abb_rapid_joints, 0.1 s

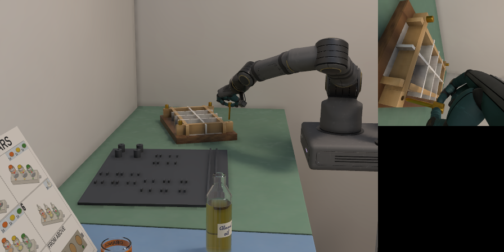R joints -79 65 -88 132 39 18 -15, 426 -130 959, -18 -65 -74, 93 -36 9, 4, tips 15 26 91, 16 47 92, 6 37 57. Torso joints 551. Base. Camera 368 1724 1370, 11 -96 -25, -99 -11 -1
MoveAbsJ [-79.2,64.8,-87.9,131.8,39.3,17.7,-15.0], vmax, fine, tool0;
g_MoveTo 4.0;
Set_thumb [15.0,25.7,90.7];
Set_index [15.8,47.3,92.3];
Set_middle [5.5,37.2,56.5];
Set_torso [550.6];
Set_base [0.0,0.0,0.0];

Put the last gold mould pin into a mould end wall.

MoveAbsJ [-79.2,66.6,-87.4,131.2,39.1,18.4,-14.3], vmax, fine, tool0;
g_MoveTo 0.2;
Set_thumb [15.1,29.3,89.1];
Set_index [15.6,44.3,91.3];
Set_middle [5.5,37.3,56.3];
Set_base [0.3,0.0,0.0];
